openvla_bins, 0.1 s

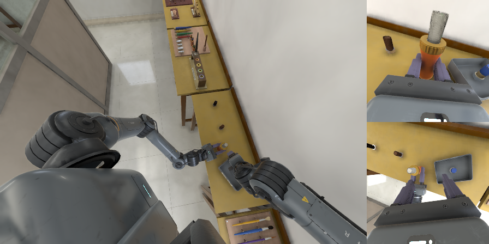R 249 185 587, 20 4 98, 56 81 -14, 70. L 242 161 769, 92 -24 32, 35 87 -34, 33. Base. Camera 822, 0 -36 -93

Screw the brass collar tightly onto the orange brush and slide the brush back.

128 128 128 128 128 128 191 137 120 130 128 125 123 0 128 128 128
